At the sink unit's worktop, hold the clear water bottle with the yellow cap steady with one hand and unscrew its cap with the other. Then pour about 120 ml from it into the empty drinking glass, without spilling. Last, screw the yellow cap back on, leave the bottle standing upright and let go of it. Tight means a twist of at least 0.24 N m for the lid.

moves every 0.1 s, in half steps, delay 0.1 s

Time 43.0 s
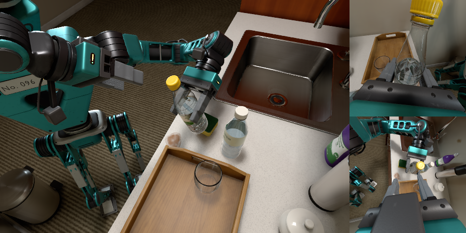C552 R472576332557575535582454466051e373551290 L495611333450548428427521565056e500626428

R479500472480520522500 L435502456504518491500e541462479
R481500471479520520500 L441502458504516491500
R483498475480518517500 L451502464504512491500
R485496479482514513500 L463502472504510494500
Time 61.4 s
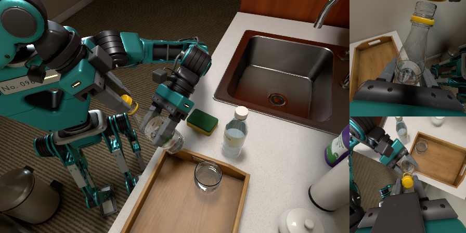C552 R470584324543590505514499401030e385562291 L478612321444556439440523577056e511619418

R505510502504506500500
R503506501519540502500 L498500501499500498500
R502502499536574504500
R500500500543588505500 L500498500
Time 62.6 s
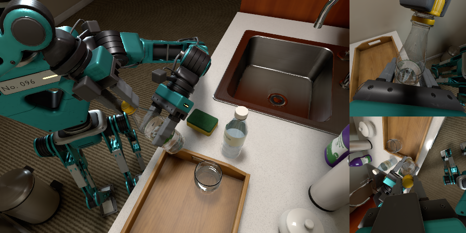C552 R471585324543590506411542517030e384558292 L478612321444556439441524577056e511619418

R500500500543592505500
R500502500543592505500
R500502500543592505500
R500500500544594507500
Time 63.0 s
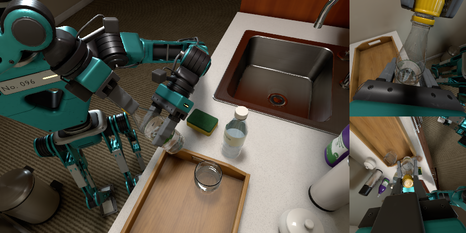C552 R471585324544590505445522581030e382556293 L478612321444556439441524577056e511619418

R500500500544594507500
R500502500543592505500
R500502500543592505500
R500500500544592507500
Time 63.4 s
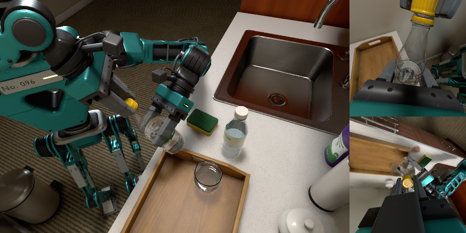C552 R471585324544590505511488599030e381553294 L478612321444556439441524577056e511619418

R500500500544592507500
R500502500544594507500
R500502500544594507500
R500500500543592505500
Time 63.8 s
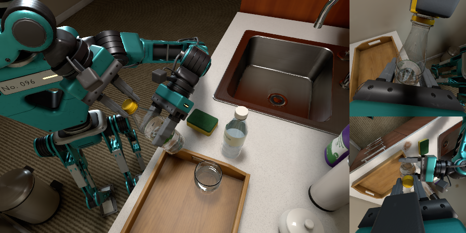C552 R472586324544590505571462559030e380549295 L478612321444556439441524577056e511619418

R500500500543590505500
R500500500537578506500
R500500500530562505500
R500500500517538503500
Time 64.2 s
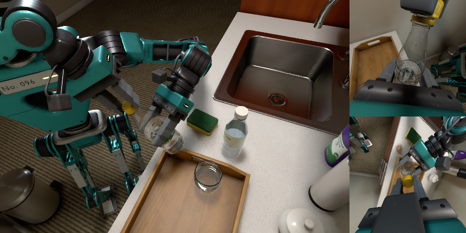C552 R472586324543590505590457501030e379546297 L477613321443556440442523578057e511619417

R499500498510518502500
hold
R500500500504508500500 L501498497496492497500
L502498499
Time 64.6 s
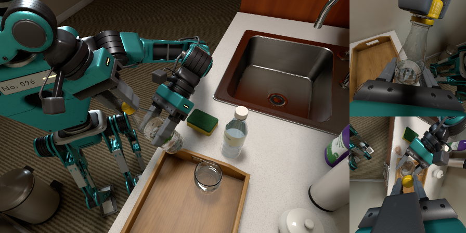C552 R471586324543590505590457495030e379546297 L477613321443557441442523578057e512618417

hold
R502500499502502499521
hold
hold
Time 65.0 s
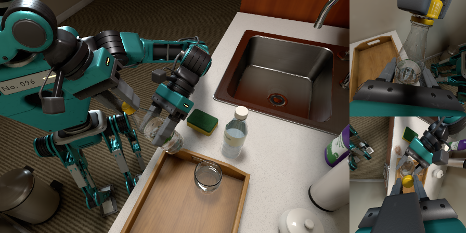C552 R472586324543590505590457494041e379546297 L478612321445557439440524576057e511619418

hold
hold
hold
R498498501
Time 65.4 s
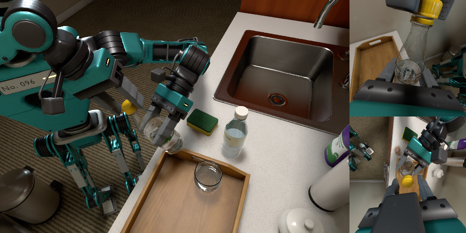C552 R472586324543590505590457493051e379546297 L478612321445557438440525576057e511619418

R496492500
R491484500
R481472498
R471464497 L503498501
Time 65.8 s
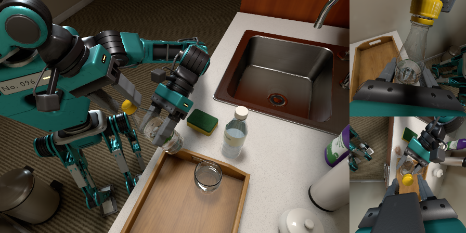C552 R469582324543590505590457493051e377544297 L478612321445557439440525576057e511619418

R462464495 L510498506499498503500
R453466492 L519498515497494504500
R445476492 L536496527496490504500
R442484491 L551494539495486507500
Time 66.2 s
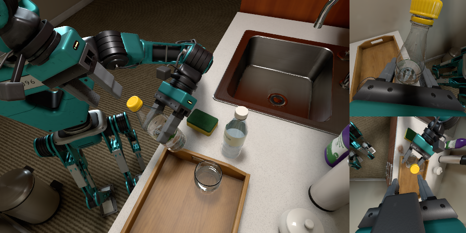C552 R459575322544590505590457493051e368541295 L482612324446554435436524573057e507625420

R446490491 L566494547494482510500e454538525
R455494491 L580496552495480512500
R468496494 L588498554493478513500
R480498497 L591498552493476513500
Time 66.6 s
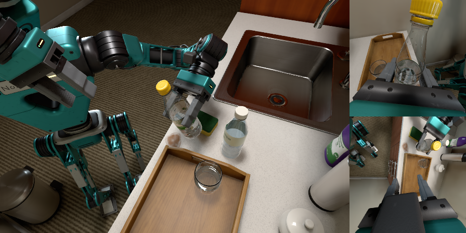C552 R449573321544590505590457493051e359541292 L499611335453546425424522561057e497633425

R491500500 L592500550493474513500
L595504546493472513500
R500500500 L599508540491472513500
L600510534492472515500e497498504
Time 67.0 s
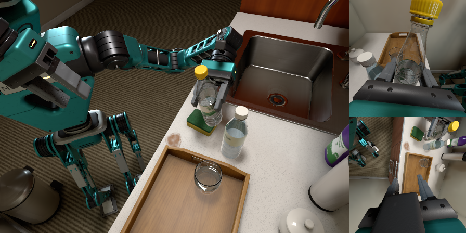C552 R448573321543590505590457493051e358541291 L520612345465537414411516543057e492637426

L601512527492470515500
L601516523491468513500
L598522516491470513500
L592526509492472515500
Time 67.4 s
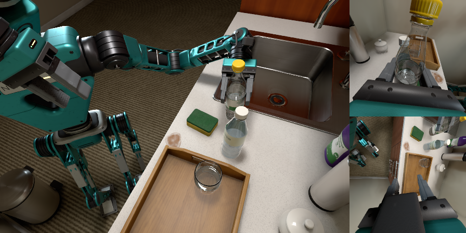C552 R448573321543590505590457493051e358541291 L542616350481527406403508522057e492637425

L576532504493476513500
L558538500496480509500
L538540499498486505500
L521538498499492503500
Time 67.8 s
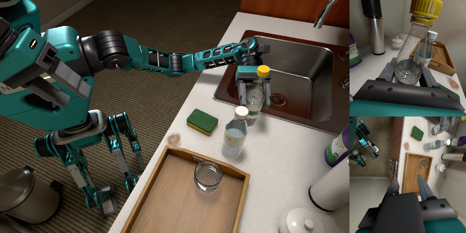C552 R448573320543590505590457493051e358541291 L555624351493523403400501507057e493639423

L508530498
L502520499
L500512500
L500506500501502502500
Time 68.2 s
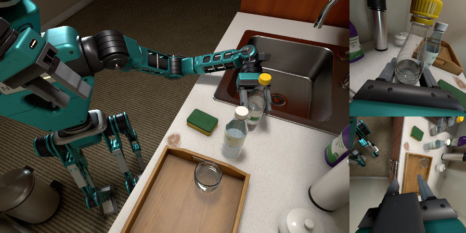C552 R448573321543590505590457493051e358541291 L556629350494522403400501506057e492641422

hold
R500500500
hold
hold
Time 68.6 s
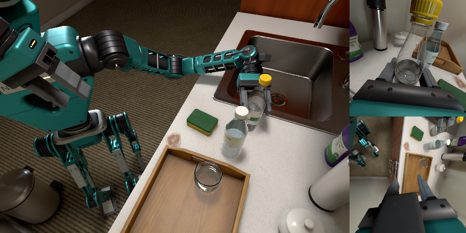C552 R448573321543590505590457493051e358541291 L556629350493523403400500507057e492640422

L500504500500500500537
hold
hold
hold
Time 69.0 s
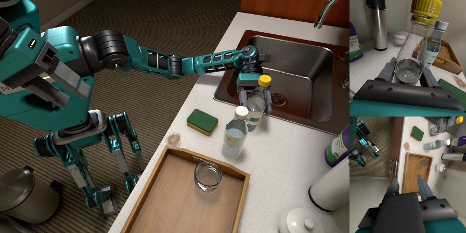C552 R448573321543590505590457493051e358541291 L556630350493523403400500507069e492640422

hold
hold
hold
hold
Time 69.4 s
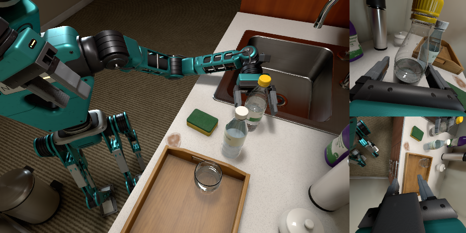C552 R448573320543590505590457493051e358541291 L556630350493523403400500507094e492640422

L500498504
L501498511
L501496520
L502492530
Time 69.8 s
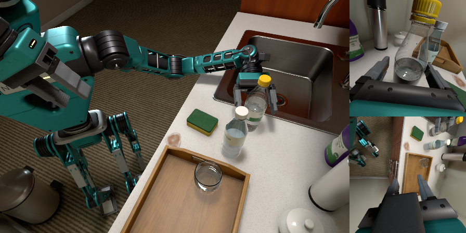C552 R448573320543590505590457493051e358541291 L556629353493523403400500507094e492640423

L502486544
L505480558
L505472567
L505466572498502501500
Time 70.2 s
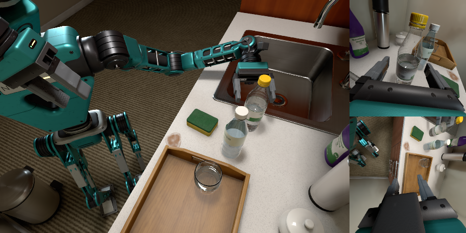C552 R448573321543590505590457493051e358541291 L557625365493523403400500507094e492637427

L504468570
L504472561500500500500
L503478546
L502484530
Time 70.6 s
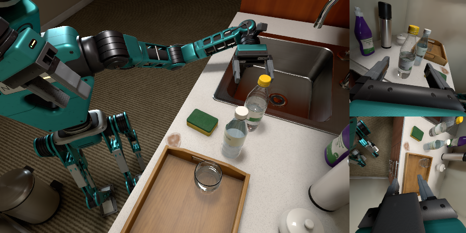C552 R448573321543590505590457493051e358541291 L558618378493522403400500507094e493633430

L502492517
hold
hold
L500500500
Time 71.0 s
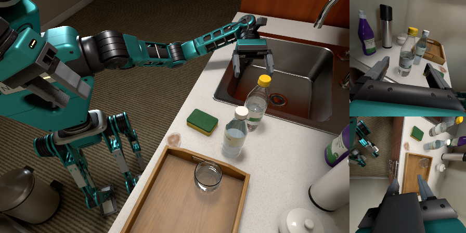C552 R448573321543590505590457493051e358541291 L558617380493522403400500507094e493632431

hold
hold
hold
hold
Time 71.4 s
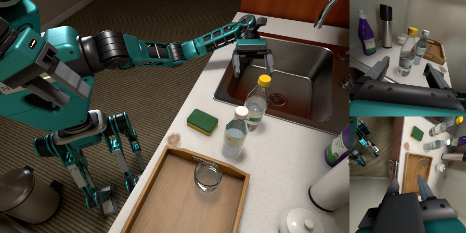C552 R448573321543590505590457493051e358541291 L558617380493522403400500507094e493632431

hold
hold
hold
hold
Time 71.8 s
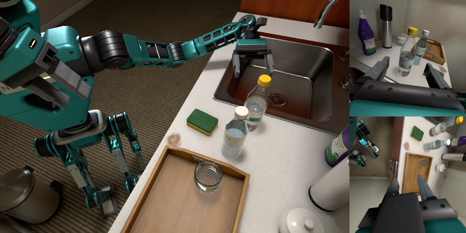C552 R448573321543590505590457493051e358541291 L558617380493522403400500507094e493632431

hold
hold
hold
hold
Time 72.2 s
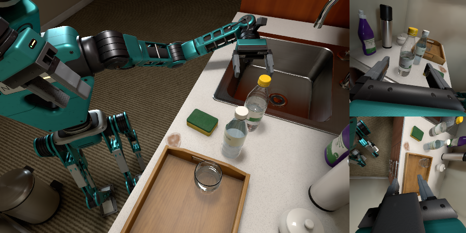C552 R448573321543590505590457493051e358541291 L558617380493522403400500507094e493632431

hold
hold
hold
hold
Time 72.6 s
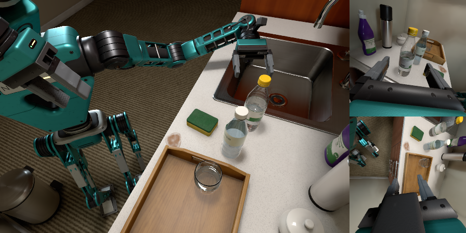C552 R448573321543590505590457493051e358541291 L558617380493522403400500507094e493632431

done
